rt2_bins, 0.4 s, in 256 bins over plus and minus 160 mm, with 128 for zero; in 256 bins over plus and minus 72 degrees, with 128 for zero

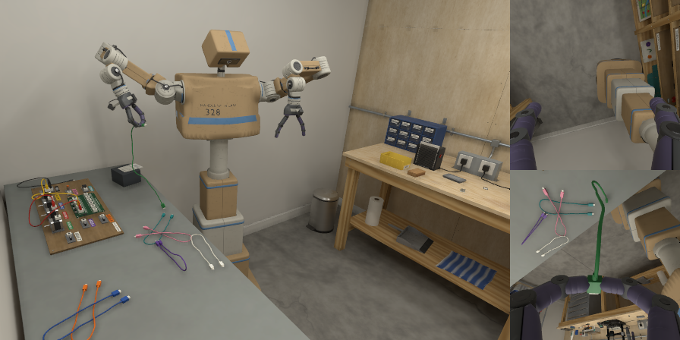R 225 -411 421, 20 43 -88, -89 45 2, 10, tips 0 -14 129, 0 13 130. L 313 262 377, 0 0 -100, 0 -100 0, 126, tips 0 75 146, 0 -74 147. Base. Camera 1660 -509 814, -85 37 -38, 38 92 6

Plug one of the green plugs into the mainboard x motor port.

0 120 136 156 128 127 133 255 128 128 128 128 128 128 128 129 128 128 128 128 0 128 128 128 128 128 128 128 128 128
